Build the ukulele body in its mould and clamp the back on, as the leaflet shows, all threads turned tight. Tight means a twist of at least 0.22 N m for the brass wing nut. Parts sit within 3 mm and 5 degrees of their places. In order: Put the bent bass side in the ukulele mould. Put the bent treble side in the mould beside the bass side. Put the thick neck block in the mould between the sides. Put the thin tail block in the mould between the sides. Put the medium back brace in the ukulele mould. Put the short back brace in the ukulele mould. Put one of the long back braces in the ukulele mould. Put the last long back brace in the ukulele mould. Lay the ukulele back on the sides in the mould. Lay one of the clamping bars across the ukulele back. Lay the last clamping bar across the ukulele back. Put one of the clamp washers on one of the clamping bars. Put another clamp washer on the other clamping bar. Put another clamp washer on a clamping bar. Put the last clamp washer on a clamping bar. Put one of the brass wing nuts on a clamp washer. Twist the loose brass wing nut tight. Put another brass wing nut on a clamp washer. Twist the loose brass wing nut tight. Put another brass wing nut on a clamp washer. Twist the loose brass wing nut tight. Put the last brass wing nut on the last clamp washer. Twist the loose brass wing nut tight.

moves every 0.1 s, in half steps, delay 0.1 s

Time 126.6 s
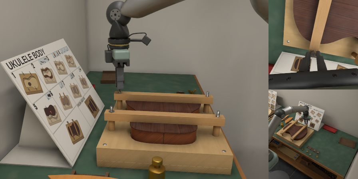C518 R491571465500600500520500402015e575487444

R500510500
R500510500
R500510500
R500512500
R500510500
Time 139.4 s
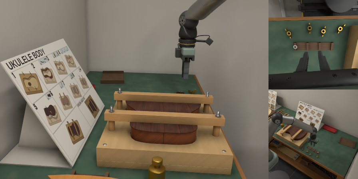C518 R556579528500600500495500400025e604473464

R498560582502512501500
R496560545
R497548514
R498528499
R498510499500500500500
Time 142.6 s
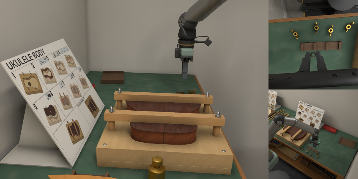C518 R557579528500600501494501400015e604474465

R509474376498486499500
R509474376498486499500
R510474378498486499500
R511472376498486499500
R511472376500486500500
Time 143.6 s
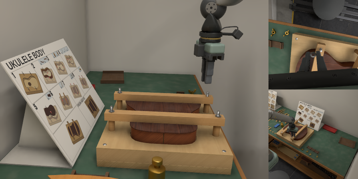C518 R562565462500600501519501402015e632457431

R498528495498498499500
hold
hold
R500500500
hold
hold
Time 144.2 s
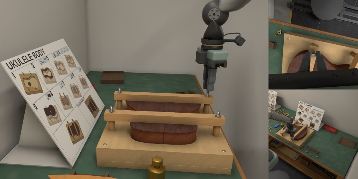C518 R563569458500600500521500402015e630457431

hold
R500502500
R500506500
R497508501
R497510501
R500510500
R503510499
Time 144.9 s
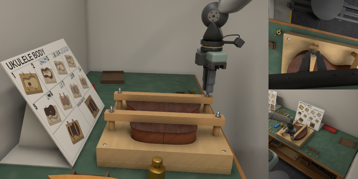C518 R562571458500600500521500402015e629457432

R500510500
R500512500
R500512500
R500510500
R500506500
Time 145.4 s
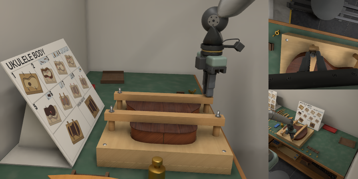C518 R563574458500600500521500402015e627457433

hold
R500502500
hold
hold
R500500500
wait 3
R500500500500500500510
R500500500500500500507
hold
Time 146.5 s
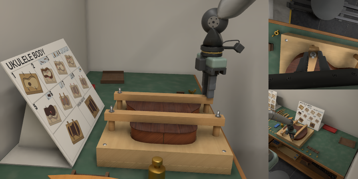C518 R563575458500600500521500402024e627457433

hold
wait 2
R500484500
R499462502
R501436504
R502424513500496500500
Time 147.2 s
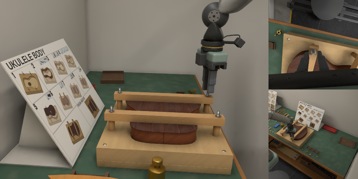C518 R563569459500600500521500402022e629457432

R507452545500480500500
R513496577500466500508
R514538592498462499500
R514560590500462500506
R512570589501462498500
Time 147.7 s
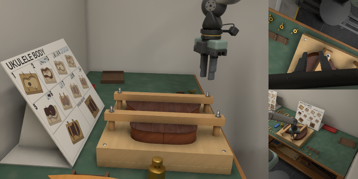C518 R565566475500600499544500410037e630457433

R515570588500462500507
R514570579502466501500
R512566566502472501505
R505556538502484501500
R502544513502494501500
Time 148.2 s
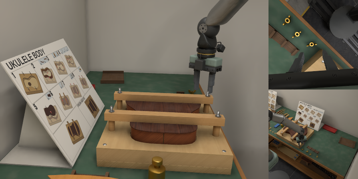C518 R569584496500600500569499428049e616463448

R500524500
hold
hold
hold
hold
R502512501500494500500
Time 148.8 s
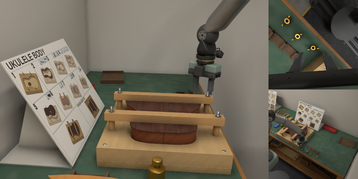C518 R569589497500600500570500429049e612465452

R501524503498490499500
R499538502498492499500
R498546499500496500500
R501542498
R500532500
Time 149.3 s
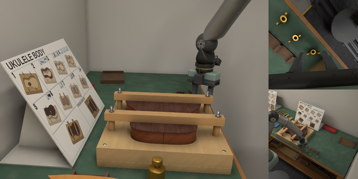C518 R569598497501600500574499433049e608468456

R500516500
R500504500500500500460
R500500500500500500460
R500500500500500500460
R500500500500500500490
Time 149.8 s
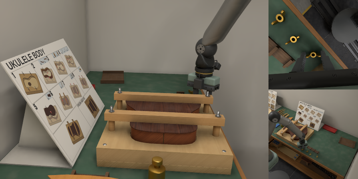C518 R569601497501600500574499433039e606469458

R500500500500500500490
R500500500500500500490
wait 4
R500478500
R500450500
R498418499
R493396495
R473392475500498500500
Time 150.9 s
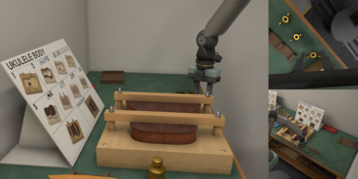C518 R569590497500600500574500433039e612465453

R449408454
R424442432500496500500
R410470419500496500500
R403486414500496500500
R404488412500496500500
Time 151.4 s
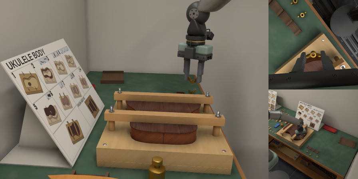C518 R553570483500600500576500435039e617461442

R404488412500496500500
R404488412499496502500
R403490414499496502500
R404488412499496502500
R404488412500496500500
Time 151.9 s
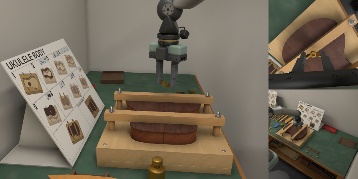C518 R527566459500600501578500438039e604465439

R403488414500496500500
R403488414500496500500
R405490415499496502500
R407492416499496502500
R417498423499496502500
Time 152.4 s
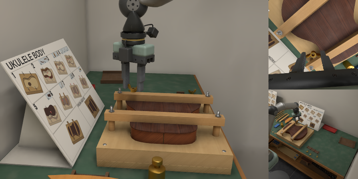C518 R500563435500600501580500441039e586476433

R447520451
R479536482500498500500
R494526498
hold
hold
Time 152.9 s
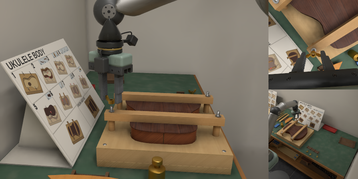C518 R488568424500600500582500443039e575485429

hold
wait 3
R500502500
R501506498
R501510498
R501510498
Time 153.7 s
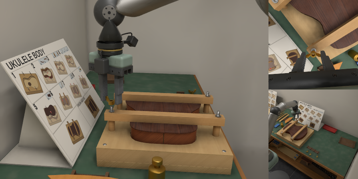C518 R488568424500600500582500443039e575485429

R500510500
R500510500
R500512500
R500512500
R500508500
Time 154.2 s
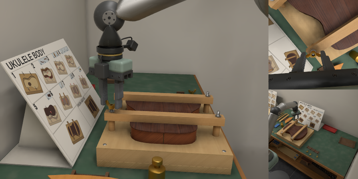C518 R488571424500600500582500443039e574486429

hold
hold
R500502500500544500500
R500504500500588500500
R500504500500602500500
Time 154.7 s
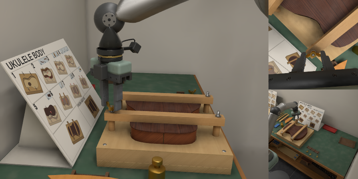C518 R488572424500600500567500426039e574486428

R500502500500596500500
R500502500500560500500
R500502500500522500513
hold
hold
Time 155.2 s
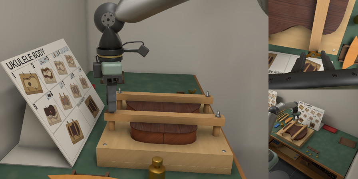C518 R488572424500600500517500401052e574486424

hold
R502500501
R508496501
R514494503
R518492504
R519494500
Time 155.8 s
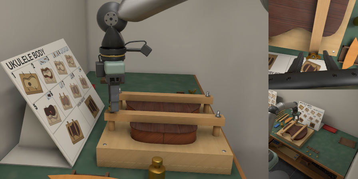C518 R490571424500600500517500402052e575485424

R520494480
R519498460
R514500454
R504500459
R484500467
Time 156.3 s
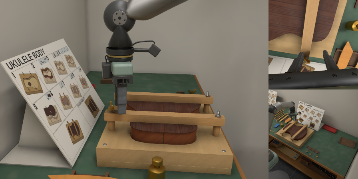C518 R494570416500600500517500402052e579481421

R466502477500500500500
R457502491
R453500500499500502500
R464502523
R485500541
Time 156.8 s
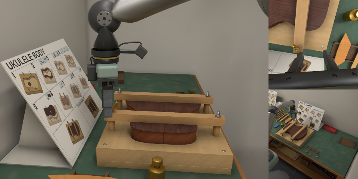C518 R485571413500600500517500401051e573487419

R511500540
R533500531
R546500514
R547500498
R534500476
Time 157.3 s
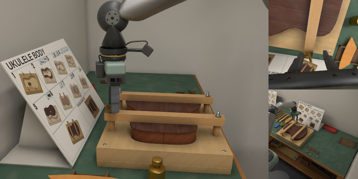C518 R491571420500600500517500401052e576484422

R514500460
R489500460
R468500470
R454502486
R452502498
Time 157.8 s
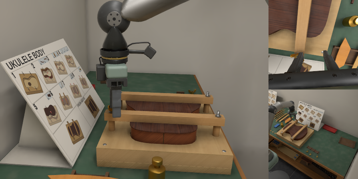C518 R490571413500600501516500401053e577483419

R462502518
R487502542
R513498541
R532498530
R546498514
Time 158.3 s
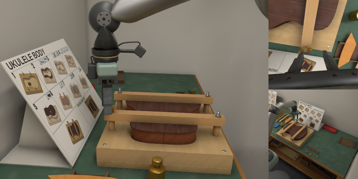C518 R486571419500600500517500401051e572488422

R549500501
R533500478
R514500460
R489500460
R467502469
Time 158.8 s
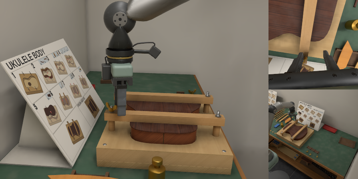C518 R494571415500600500517500401052e579481421

R454502486
R454502498
R460502516
R485502541
R511498540
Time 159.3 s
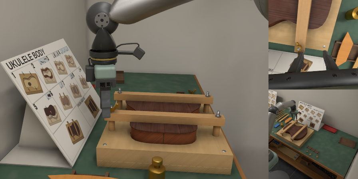C518 R484572415500600500517500401051e572489420

R531498532
R543498517
R542500507
R517502506
R491502514500500500484
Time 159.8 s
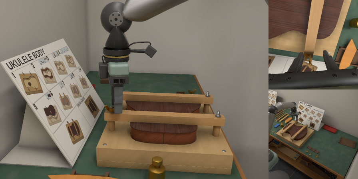C518 R492571420499600500517500401052e577482423

R477502517
R477502515501500498477
R487502508
R495502502500500500500
R500498500
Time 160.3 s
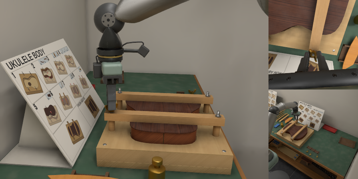C518 R488572424500600500517500401021e574486424

hold
hold
R500500500500542500500
R500500500500586500500
R501500498500600500500
R500500500500600500500
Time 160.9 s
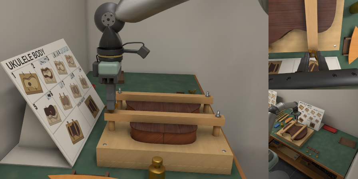C518 R488572424500600500486500401021e574486422

R500500500500600500500
R500500500502602501500
R500500500502602501500
R500500500500600500500
R500500500500600500500e498508470
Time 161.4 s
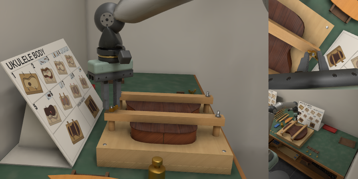C518 R488572424500600501410500455021e574487415

R500500500500600500500
R500500500500600500500
R500500500500602500500
R500500500502602501497
R500500500500492500505
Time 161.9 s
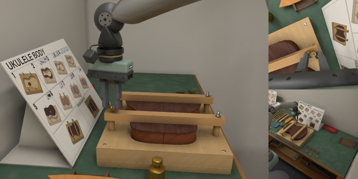C518 R488572424501600500411501546025e573489408

hold
R499500502500482500510
hold
R500500500500500500496
R501500503500500500490
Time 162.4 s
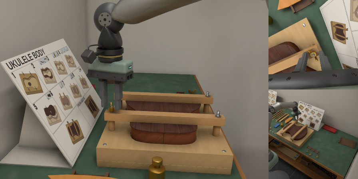C518 R488572424500600500410500543031e573489408

R500500500
hold
R500500500500516500500
R500500500500536500500
R501500498500546500500
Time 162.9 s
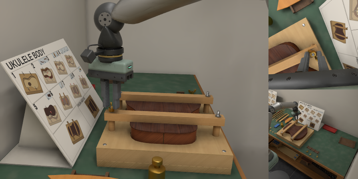C518 R488572424500600500412500548021e573489408

R501500498500548500500
R500500500500550500500
R500500500500494500500
hold
hold
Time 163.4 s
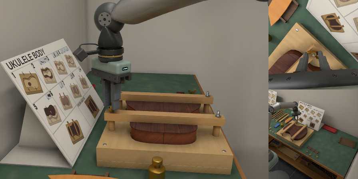C518 R488572423500600500427500568024e573489406

hold
hold
R500500500500502500512
hold
hold
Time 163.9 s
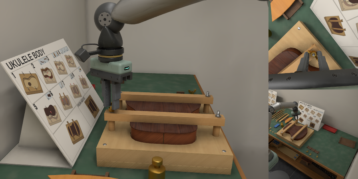C518 R488572423500600500425500566027e573489407

hold
hold
hold
R500478500
R504456506
R525448530500494500500
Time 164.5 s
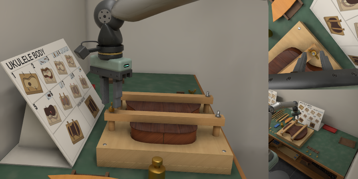C518 R488568424500600500425500566034e574489407

R547454557500490500500
R566478581500486500500
R578504592500482500503
R580518597501482498500
R582518597501482498504
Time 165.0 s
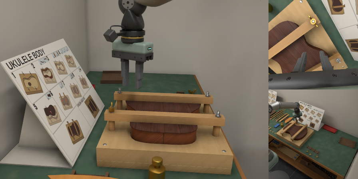C518 R504563443500600500417500556034e584477414

R581518599500482500500
R583516600500482500500
R584516598500482500500
R582518597501482498503
R581516599501482498500
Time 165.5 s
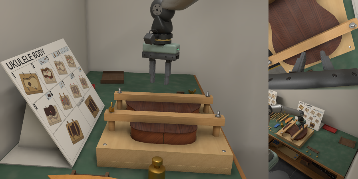C518 R527568470500600500409500541041e594469425

R581516599500482500500
R582516597500482500500
R582518597500482500503
R581518599500482500500
R581516599500482500500
